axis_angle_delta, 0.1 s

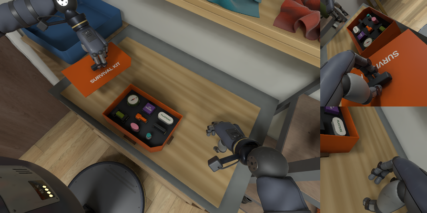R 494 -300 99, 1 0 -100, 73 68 0, 37, tips 14 21 124, 24 73 126, 6 73 125, -10 40 66, -21 39 60. L 502 236 134, 0 0 -100, 17 99 0, 10, tips 15 -34 124, 24 -59 125, 7 -59 125, -10 -42 56, -22 -42 51. Base. Camera 254 -207 642, 40 22 -89, 56 -83 4

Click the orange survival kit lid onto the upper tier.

right position: 0.0 0.0 0.0; gripper: 3.8; thumb: 0.0 0.0 0.0; index: 0.0 -0.1 0.0; middle: 0.0 0.0 0.0; ring: 0.0 0.0 0.0; little: 0.0 0.0 0.0
left position: -0.7 -3.1 0.5; rotation: 0.00 0.00 -1.00 9.0; gripper: 0.0; thumb: 0.2 -1.8 -0.7; index: -0.2 0.8 -0.3; middle: -0.1 0.8 -0.4; ring: 0.0 -0.2 -0.1; little: 0.1 0.0 0.0
base: 0.0 0.0 0.0
